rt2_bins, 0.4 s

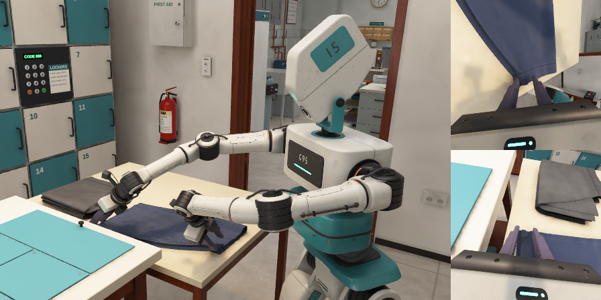R 740 -396 35, 43 -53 -73, -78 -62 -1, 36. L 377 -125 39, -50 -40 -77, -60 -48 64, 36. Base. Camera 788 1033 725, -34 -90 -29, -94 34 3

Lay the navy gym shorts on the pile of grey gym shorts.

0 137 136 133 128 128 128 183 137 135 132 130 127 128 183 128 128 128
